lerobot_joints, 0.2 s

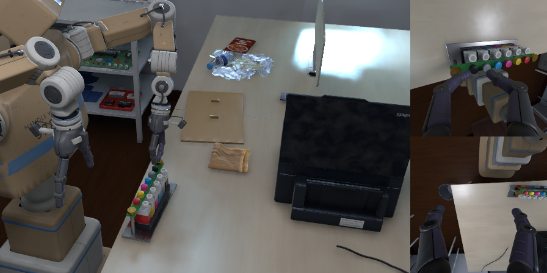R joints 152 36 -112 125 -76 49 85, 284 -249 384, -1 0 -100, 0 100 0, 126, tips 0 -74 146, 0 74 147. L joints 106 47 -120 127 -49 1 -103, 312 197 145, 0 -34 -94, 1 -94 34, 27, tips 0 22 146, 0 -21 146. Torso joints 502. Base. Camera 777 -1050 1094, -20 81 -55, 97 25 2
{"right_j1.pos": 152.2, "right_j2.pos": 36.3, "right_j3.pos": -112.1, "right_j4.pos": 125.1, "right_j5.pos": -75.8, "right_j6.pos": 48.6, "right_j7.pos": 85.4, "right_grip.pos": 100, "right_thumb_x.pos": 0.0, "right_thumb_y.pos": -74.4, "right_thumb_z.pos": 146.1, "right_index_x.pos": 0.0, "right_index_y.pos": 73.7, "right_index_z.pos": 146.7, "left_j1.pos": 106.2, "left_j2.pos": 46.8, "left_j3.pos": -119.9, "left_j4.pos": 127.1, "left_j5.pos": -49.4, "left_j6.pos": 1.4, "left_j7.pos": -102.8, "left_grip.pos": 21, "left_thumb_x.pos": 0.0, "left_thumb_y.pos": 22.3, "left_thumb_z.pos": 145.7, "left_index_x.pos": 0.0, "left_index_y.pos": -21.4, "left_index_z.pos": 146.5, "t1.pos": 501.9, "forward.pos": 0.0, "left.pos": 0.0, "turn_left.pos": 0.0}

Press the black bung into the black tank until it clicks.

{"right_j1.pos": 152.5, "right_j2.pos": 36.5, "right_j3.pos": -111.9, "right_j4.pos": 125.5, "right_j5.pos": -75.7, "right_j6.pos": 48.7, "right_j7.pos": 85.7, "right_grip.pos": 100, "right_thumb_x.pos": 0.0, "right_thumb_y.pos": -74.4, "right_thumb_z.pos": 146.1, "right_index_x.pos": 0.0, "right_index_y.pos": 73.6, "right_index_z.pos": 146.8, "left_j1.pos": 106.3, "left_j2.pos": 46.9, "left_j3.pos": -119.9, "left_j4.pos": 127.5, "left_j5.pos": -49.5, "left_j6.pos": 1.1, "left_j7.pos": -102.6, "left_grip.pos": 21, "left_thumb_x.pos": 0.0, "left_thumb_y.pos": 22.3, "left_thumb_z.pos": 145.6, "left_index_x.pos": 0.0, "left_index_y.pos": -21.3, "left_index_z.pos": 146.5, "t1.pos": 502.0, "forward.pos": 0.0, "left.pos": 0.0, "turn_left.pos": 0.0}
